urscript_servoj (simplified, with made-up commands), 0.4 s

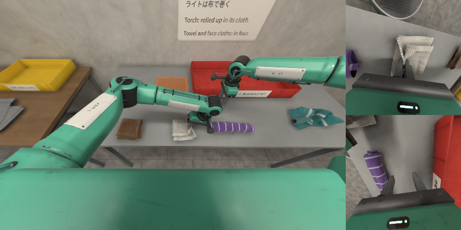R joints 103 50 -117 103 -85 71 -39, 581 -288 130, -1 0 -100, 100 0 -1, 50. L joints 76 -7 -102 85 78 -101 94, 452 -102 39, 0 37 -93, 0 93 37, 6. Torso joints 647. Base. Head 0 55. Camera 128 -3 627, 57 0 -82, 0 -100 0
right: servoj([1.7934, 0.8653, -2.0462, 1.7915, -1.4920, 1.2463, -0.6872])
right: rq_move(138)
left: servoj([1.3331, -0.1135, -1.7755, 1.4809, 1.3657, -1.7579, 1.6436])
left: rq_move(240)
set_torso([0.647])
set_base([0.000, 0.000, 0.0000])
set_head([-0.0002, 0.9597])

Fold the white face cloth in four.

left: servoj([1.3338, -0.1121, -1.7744, 1.4849, 1.3662, -1.7590, 1.6451])
left: rq_move(242)
